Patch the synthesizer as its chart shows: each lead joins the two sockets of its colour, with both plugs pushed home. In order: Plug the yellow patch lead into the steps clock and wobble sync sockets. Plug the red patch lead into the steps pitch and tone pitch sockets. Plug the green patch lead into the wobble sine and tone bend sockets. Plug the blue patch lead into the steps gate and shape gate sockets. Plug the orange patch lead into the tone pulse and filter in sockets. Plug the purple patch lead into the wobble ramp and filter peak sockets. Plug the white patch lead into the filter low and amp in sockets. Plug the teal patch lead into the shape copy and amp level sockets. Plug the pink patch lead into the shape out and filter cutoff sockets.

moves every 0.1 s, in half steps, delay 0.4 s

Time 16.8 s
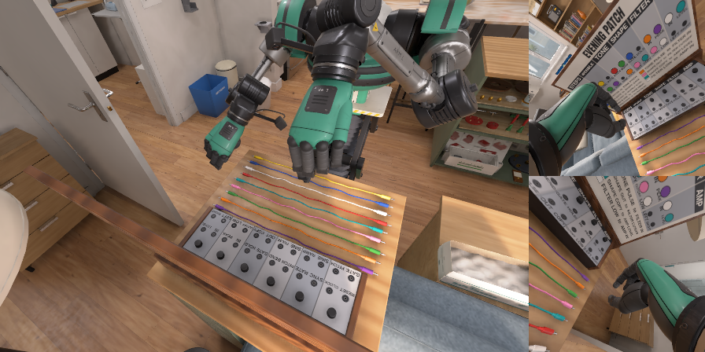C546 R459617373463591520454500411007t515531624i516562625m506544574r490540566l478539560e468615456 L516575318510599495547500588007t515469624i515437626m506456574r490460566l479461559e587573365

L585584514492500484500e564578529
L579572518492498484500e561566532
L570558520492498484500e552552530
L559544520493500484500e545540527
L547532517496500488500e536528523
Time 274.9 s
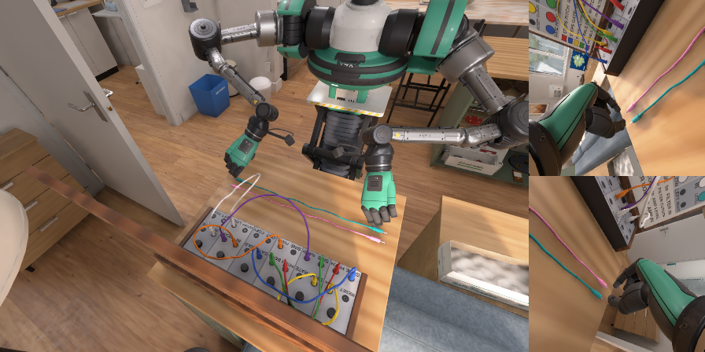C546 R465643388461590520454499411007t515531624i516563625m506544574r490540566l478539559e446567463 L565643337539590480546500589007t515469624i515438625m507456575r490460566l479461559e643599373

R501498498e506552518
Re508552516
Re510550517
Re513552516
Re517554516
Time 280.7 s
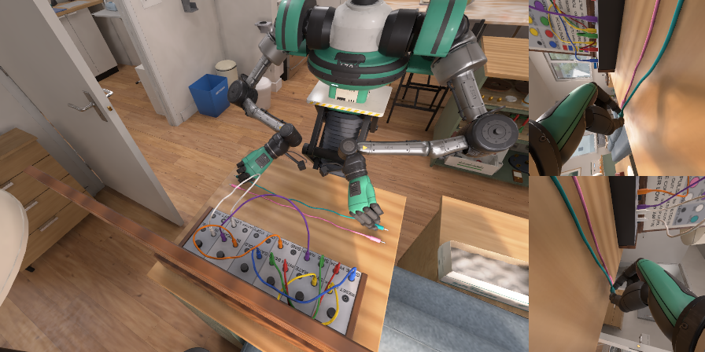C546 R467651389434570529453491412000t514536624i516558625m507544564r490542557l479541552e467619470 L565651339561570462545508589000t514464625i516443626m507455564r490458557l478459552e631606373

R476466495481502468500i500496499e475478533 L474466494514500534500
R473468493481502468500 L470466494514500534500
R471468492481502468500 L467468495516498535500
R471470492481502468500 L466468494516498535500e509490499
R471472492481502468500 L463470496514498534500e505492498
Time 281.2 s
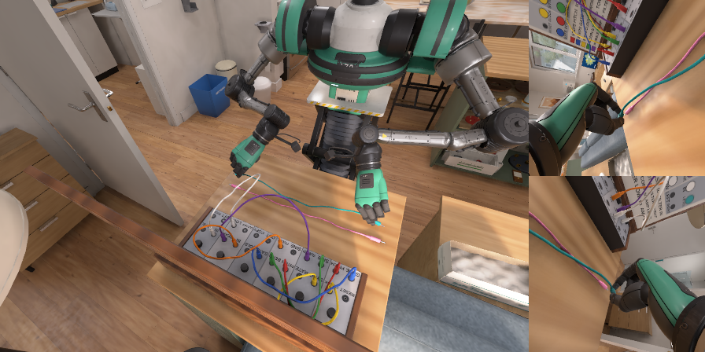C546 R466643388457589516449490414000t513536624i516558625m507544566r490542558l479541553e463617478 L562643339537589473541510591000t514464624i516443626m507456566r490458559l478459553e639603373

R470474490481502468500 L458470496514498534500
R470476490481502468500 L454472496516498535500
R470474488483502467500 L452474495517498533500
R470476488488502467500 L452476495519498532500
R472476484490502466500 L450476496523498529500
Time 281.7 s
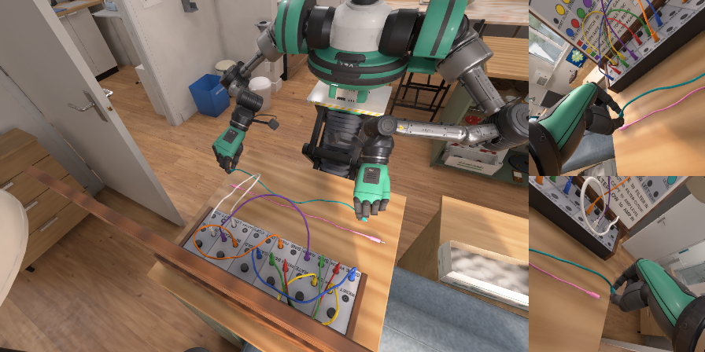C546 R460635385485599498445490417000t513536624i516557625m507544566r490542558l479541553e459611487 L551635338507599487537510592000t513464624i516443626m507456566r490458559l478459553e642601373

R475480483491504464500 L447478498525496528500
R479482483494504463500 L444480499525496528500
R483482482496506464500 L445482501526496526500t501493498i501507498m500500501l501500501
R486482481496506464500 L443482502527494524500
R491484479495508465500 L439484505527492524500e458510496
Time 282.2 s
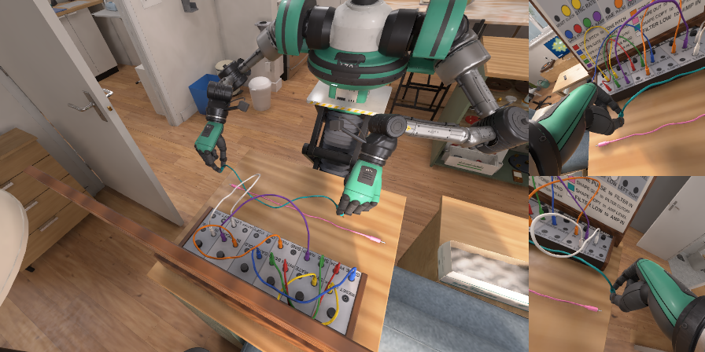C546 R453628381516597484441497419000t513536624i516558625m507544566r490542558l479541553e457609490 L537628338478597505533503594000t513464624i516443626m507456566r490458559l478459553e638603373

R501488477497508466500 L435486510527492524500
R509488473497510464500 L431488515527490524500t501492497i501509497m500500499l500500499
R516488472495510465500 L428488518526490526500t501493498i501507498
R526490469495512465500 L424490521524488525500t501492498i501509497r500500499
R533490468494512467500 L425490525522488524500t501490497m500500499r500499498
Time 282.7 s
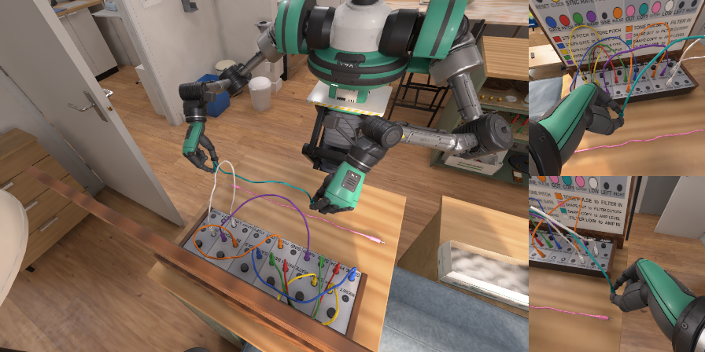C546 R450623376547585477439513422000t513536624i516558625m507544566r490542558l479541553e458611484 L520623339455585526529486595000t513464624i516443626m507456566r490458559l479459553e627607372

R530494474494510474500 L439492522517490522500t501489497i502511496m500499498l500499499
R522496483494508482500 L459496516511492515500t501488496i502512496r500499498
R512498492496504490500 L480498507505496509500t502487496i502513495l500499499
L495498502t502491497i501509497m500500499
Lt502494498i501506498
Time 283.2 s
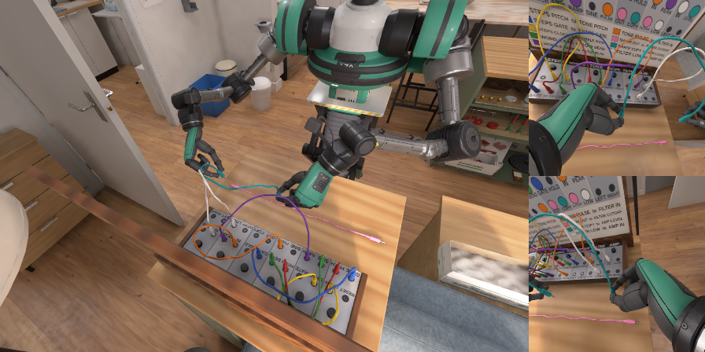C546 R456620367570564468439531427000t513536624i516558625m507544566r490542558l479541553e462615476 L499619345435565539525470592000t513464624i516443626m507456565r490458558l478459553e613612375

Lm500501501r500501501l501501501
R498498499499500502500 L501500498m500501502r500501502
R492498488498496506500 L497500492496504500500l501501502
R484498472495490511500 L491498481490512498500
R475498455491486516500 L486498471484520496500
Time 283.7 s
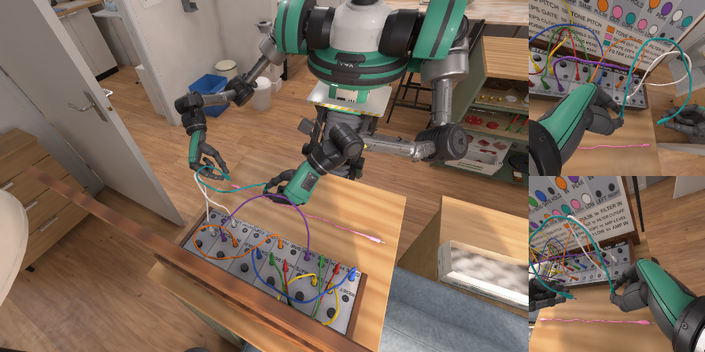C546 R459619365574557464439534428000t513536624i516558625m507544566r490542558l479541553e464617475 L493619347429557540525467591000t513464624i516444626m507455563r490457556l478458551e609614377

R466498445488482519500t499505499i501494498 L483498463480524496500
R466498441487480521500t499506499i501493498 L482502460478526495500
R466498441489482521500t500507498i501492497m500501499r500501499l500500499 L482506460478526495500t502492498i501508498
R466504441488482523500t501509497i501491497m500501498r500501498 L481510462477526497500t502491497i502509497l500500499
R468512441486480523500t502510497l500500498 L482516465477524497500t502490497i502510496m500500499r500499499l500499499
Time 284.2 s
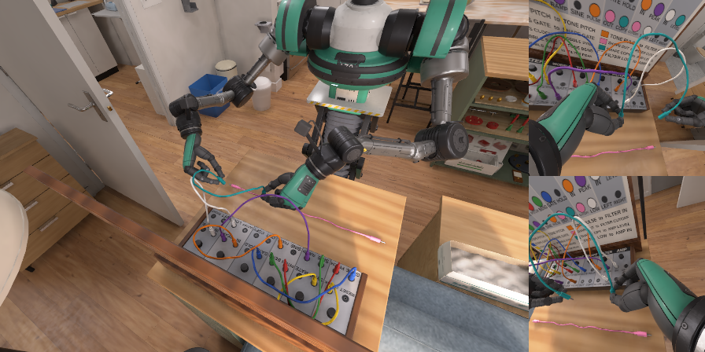C546 R455619358572562467443525422000t513536624i516558625m507544566r490542558l479541553e463613465 L491619342434562543534474590000t513464624i516443626m507456565r490458558l479459553e606610374

R472522443486480523500t503511496i502490496m500500498 L481522466476524495500t502489497i502511496m500499498r500499498
R476532449487484521500l500501499 L481528468478524495500t502487496i501512495l500499499
R485542468492490514500i502489496 L487540479484518498500
R494548489497496507500t503511497 L495548491492508499500t503488496i502513495l500500499
R500538500 L500542500496502498500
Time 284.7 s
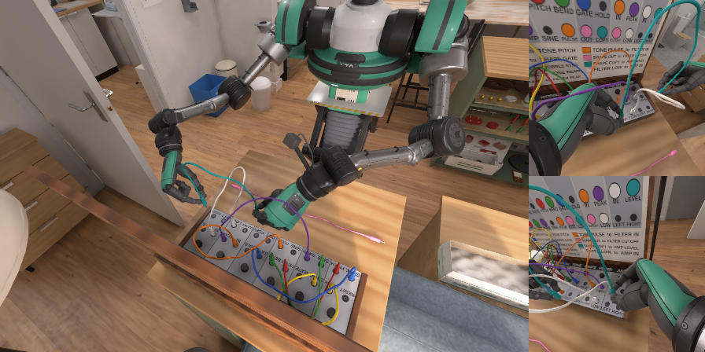C546 R446620343565571472455507411000t511537624i516556625m507545564r490543557l478541552e463606451 L487622333446572544553489584000t513464624i517444626m507456565r490458558l478459553e599604371

R501526503t503509497i501492497r500500499 L501528503
Rt503506499i501496499 L502514501
R500504500t502504499i500497499m499500501r500500501l501499501
Rm499500502
Rt502505499r500499502l501499502 Lt503490497i502511496m500500499r499500499
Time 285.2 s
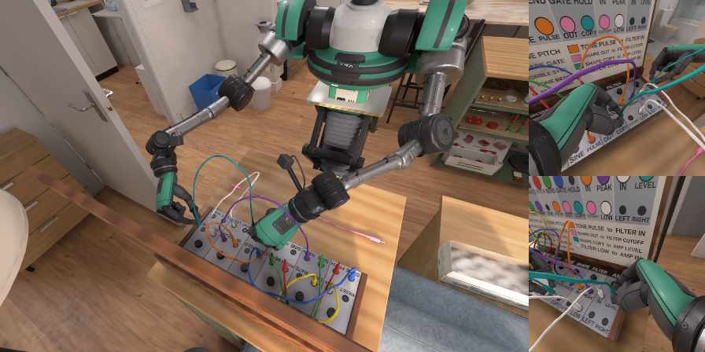C546 R442631336560576474463498407000t512537624i517556625m507545563r490543556l478542551e466602442 L484632328455579542564497577000t513463624i516444625m507455563r490457557l478458551e593602372

Rm500500502 Lt502493498i501508498
Lt502495499i501506498m500501501r500500501l501500501
R502498501502500501500 L500500500502500501500m500501502
R503500499512500503500 L500502500504502500500i501507498m500501503r500501502l501501502
R503502497517498505500 L500504500505502498500
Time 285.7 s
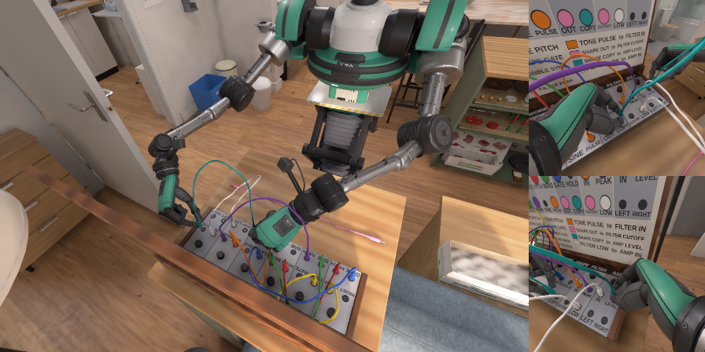C546 R442633336560576474462497407000t512536624i516557625m506544565r490543557l478541552e467602442 L484634328455579541564497577000t513463624i516444625m507455563r490457556l478458551e593603373

R502506496t502506498i501494498r500500501 L500506500
R501508498t502505499i501495499 L500508500
R499506502 L499508502
R499504502 L501506503
R500504500t501505498 L502506501t502492498i501508498
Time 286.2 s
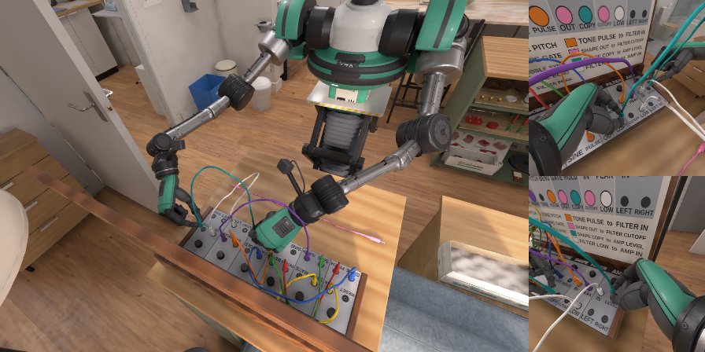C546 R443633336558579480463504407000t513536624i516557625m506544566r490542558l479541553e467599440 L484635328456578544565494576000t513465625i516444626m507456566r490458558l479459553e592602373

L503508499t502490497i501509497
R502502501 Lt502489497i502511496m500499499r500499499l500499499
L500506500t502488496i502512495m500499498r500499498
R500502500 Lt502486496i502513495
Lm500500498l500500499
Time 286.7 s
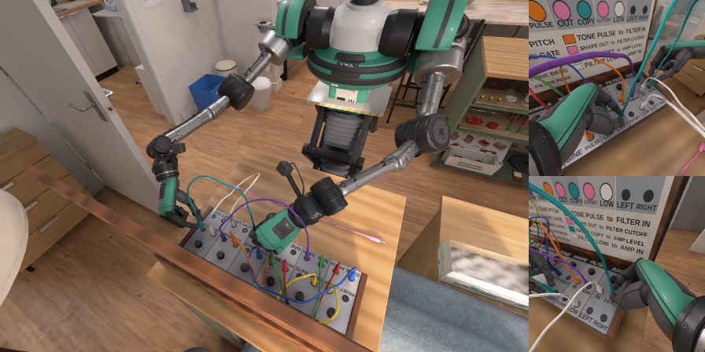C546 R442635336558579480463504407000t513536624i516557625m506544566r490542559l479541553e467599439 L484636328456578544565494576000t514465625i516444626m507456566r490458558l479459553e591603373

hold
hold
R500506500 L502508501
R500510500 L502510501
R500510500i501495498 L500512500
